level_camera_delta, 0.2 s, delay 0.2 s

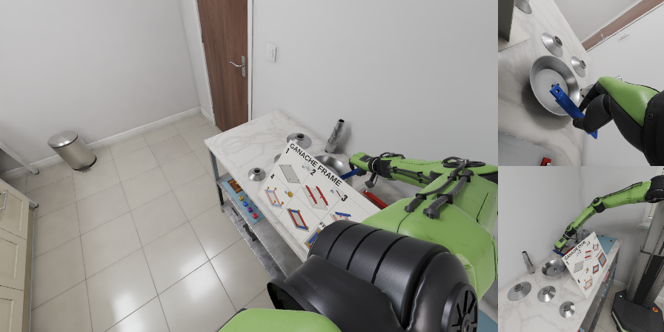R 469 655 558, 31 92 25, -46 -8 88, 6, tips 16 32 124, 15 62 126, 7 45 62, -10 43 56. Base. Head -38 48. Camera 769, 0 74 67, 100 0 0

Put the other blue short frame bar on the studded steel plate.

R509530428481474498494t502517494i503484494m500500500r500500500 B500500500
